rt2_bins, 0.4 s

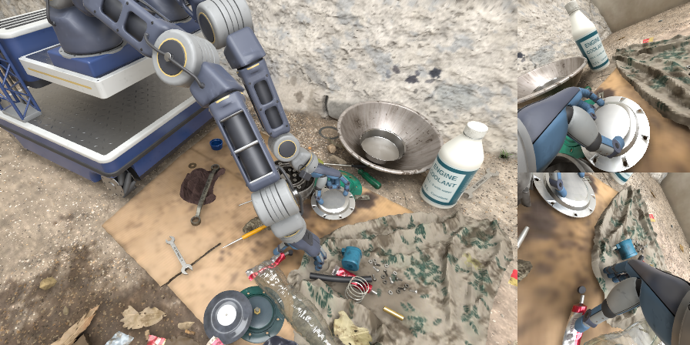R 822 -222 29, -24 -9 -97, 87 42 -25, 81, tips 12 -11 103, 18 89 104, 4 90 105, -11 90 102. L 841 -11 39, 37 -22 -90, -66 -75 -9, 41, tips 9 -3 101, 14 -75 100, 6 -38 53, -9 -36 47. Camera 943 -597 657, -37 63 -68, 87 49 -2

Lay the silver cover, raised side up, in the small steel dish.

0 128 128 128 128 128 128 0 128 128 128 128 128 128 128 128 129 128 128 128 129 128 132 128 128 128 174 130 127 128 128 128 128 128 128 128 128 127 127
